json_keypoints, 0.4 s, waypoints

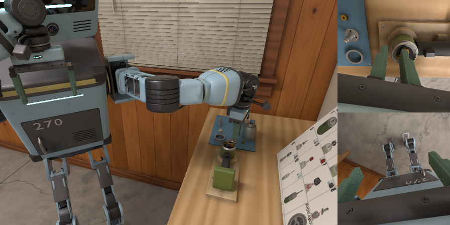R 299 1 371, 0 0 -100, 0 -100 0, 110. L 371 594 121, 0 0 -100, 59 -81 0, 20. Base. Camera 930 73 615, -80 35 -48, 40 92 -1
{"right": {"points": [298.4, 1.2, 490.5, 298.6, 66.2, 370.5, 298.8, -63.8, 370.5]}, "left": {"points": [371.1, 594.7, 241.0, 382.9, 577.9, 121.0, 359.1, 610.4, 120.9]}, "base": [0.0, 0.0, 0.000]}

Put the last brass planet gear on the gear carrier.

{"right": {"points": [298.5, 2.2, 490.4, 298.7, 67.1, 370.3, 298.9, -62.9, 370.5]}, "left": {"points": [338.4, 653.5, 216.6, 340.1, 632.4, 96.7, 336.0, 672.5, 96.4]}, "base": [-0.1, 0.1, 0.000]}
